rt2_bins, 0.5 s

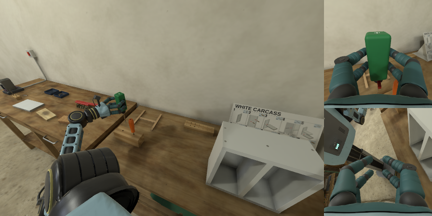R 430 -130 373, -52 62 -59, 83 22 -50, 20, tips 18 -18 131, 19 18 131, -19 18 131, -19 -18 131. L 304 674 287, 99 11 -3, 11 -99 -2, 35, tips 19 24 129, 19 -27 131, -19 -26 131, -19 25 131. Base. Head 50 35. Camera 108 70 668, 52 63 -58, 77 -64 0

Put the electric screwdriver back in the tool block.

0 128 128 128 128 128 128 211 128 128 128 128 128 128 128 128 128 128 128 128 121 130 107 128 127 134 209 128 128 128 128 128 128 128 128 128 128 128 128 128 128 128 128 128
